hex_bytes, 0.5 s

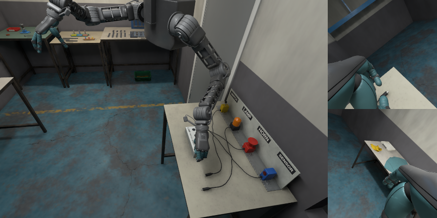R -533 327 808, 0 100 0, -79 0 -61, 96, tips 15 -12 123, 21 106 124, 4 106 125, -13 107 122. L 195 715 463, -2 98 -20, 2 20 98, 13, tips 17 -27 106, 17 -67 108, 7 -43 74, -10 -40 66. Base. Camera 1693, 3 66 75, 100 -4 0

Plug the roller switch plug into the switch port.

80080080080080080000080080080080080080080080080080080080042C7D2B506C7B3753CDB9800800800800800800800800800800800800800800800
